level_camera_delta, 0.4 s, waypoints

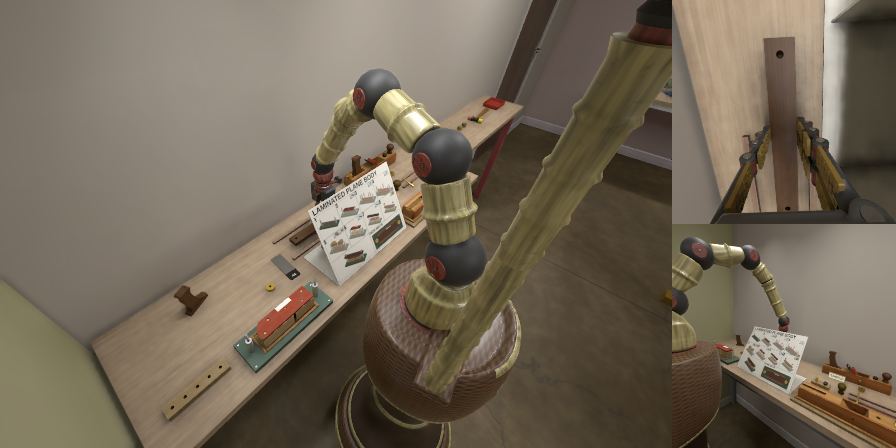R -35 872 944, 0 100 1, 71 1 -70, 39. Base. Camera 914, 1 69 72, 100 -2 0

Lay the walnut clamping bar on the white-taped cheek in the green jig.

R466397456500500500492 B500500500
